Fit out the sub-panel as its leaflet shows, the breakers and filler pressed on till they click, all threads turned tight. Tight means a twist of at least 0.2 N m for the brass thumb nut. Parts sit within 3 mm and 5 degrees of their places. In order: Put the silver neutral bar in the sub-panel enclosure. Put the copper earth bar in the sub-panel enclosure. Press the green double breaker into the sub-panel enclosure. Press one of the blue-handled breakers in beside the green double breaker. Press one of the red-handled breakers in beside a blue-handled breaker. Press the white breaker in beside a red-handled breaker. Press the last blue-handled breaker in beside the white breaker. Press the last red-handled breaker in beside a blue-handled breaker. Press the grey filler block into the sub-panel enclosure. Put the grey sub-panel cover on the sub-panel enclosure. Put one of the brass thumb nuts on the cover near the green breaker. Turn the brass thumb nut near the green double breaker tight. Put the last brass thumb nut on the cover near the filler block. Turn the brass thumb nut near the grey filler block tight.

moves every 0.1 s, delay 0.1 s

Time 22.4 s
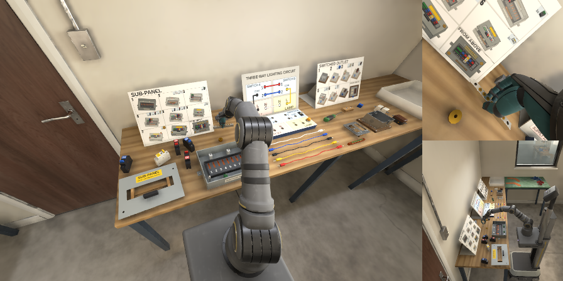C547 R516647418503599490473510596007t514531604i518550606m504549605e529573325

R498475486498536500500
R498489482497546500500
R498496480497551500500
R499498479497553501500
R499499479497554501500
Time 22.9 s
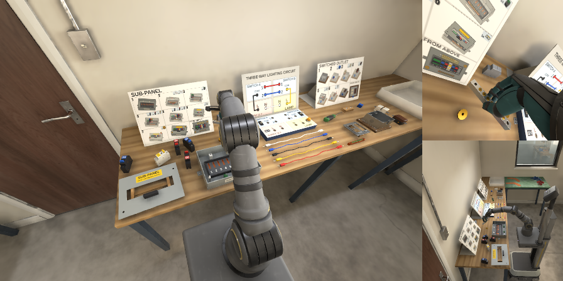C547 R515638412496599486525514596007t514531604i518550606m504549605e517565318

R499499478498555501500
R498500478498555501500
R498500478498555501500
R498500478498555502500
R498500477498554502500
